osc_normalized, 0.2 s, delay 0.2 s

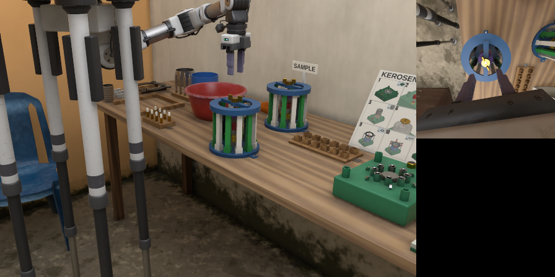R 247 -480 287, 0 0 -100, 92 -39 0, 46. Base. Camera -1099 -748 558, 90 24 -35, 26 -97 0

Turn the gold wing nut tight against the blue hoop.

done
